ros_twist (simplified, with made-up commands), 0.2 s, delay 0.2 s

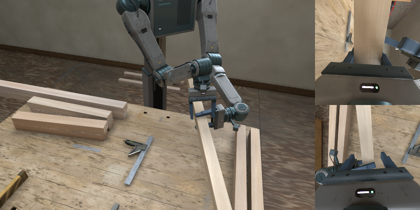R 670 -159 1102, 29 -6 -95, -45 -89 -9, 80. L 634 -149 1037, -25 -97 -8, -4 -7 100, 64. Camera 1279 -687 1743, -71 36 -60, 46 89 0

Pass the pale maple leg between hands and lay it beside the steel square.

right_twist: {linear: {x: -0.003, y: 0.003, z: 0.001}, angular: {x: 0.00, y: 0.00, z: 0.00}}
right_gripper: {position: 0.080}
left_twist: {linear: {x: 0.000, y: 0.000, z: 0.000}, angular: {x: 0.00, y: 0.00, z: 0.00}}
left_gripper: {position: 0.054}
